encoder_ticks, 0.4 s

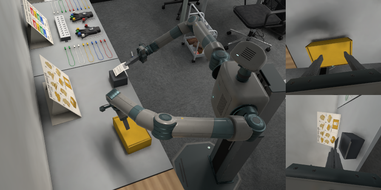R joints 86 89 -121 93 -144 -32 -45, 607 -554 145, 84 49 -22, -22 -6 -97, 0. L joints 99 3 -111 63 120 -79 73, 661 -42 149, -19 -7 -98, 34 -94 0, 90. Torso joints 721. Base. Camera 708 870 1427, -11 -65 -75, -99 12 4
3031,3056,671,3102,408,1684,1536,0,3177,2086,786,2765,3409,1144,2881,90,721,0,0,2048

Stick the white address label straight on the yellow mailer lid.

2990,3046,708,3267,648,1791,1263,1,3178,2081,789,2749,3411,1135,2874,90,721,0,0,2048
